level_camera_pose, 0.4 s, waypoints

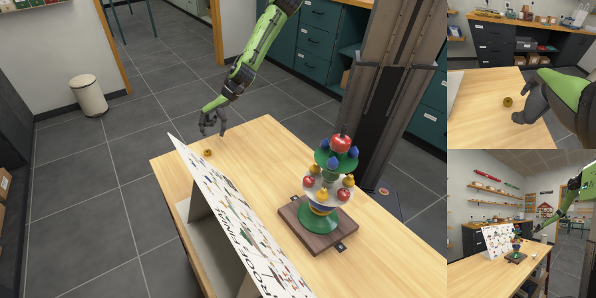R -82 563 707, -5 92 -40, -99 0 12, 29, tips 16 16 124, 15 77 125, 6 43 74, -10 40 66. Camera 1403, -5 67 74, 100 8 0
R479641427495592460401500512029t500500500i500500500m500500500r500500500

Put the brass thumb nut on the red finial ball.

R477642430494591460401500514030m499500500r500500499
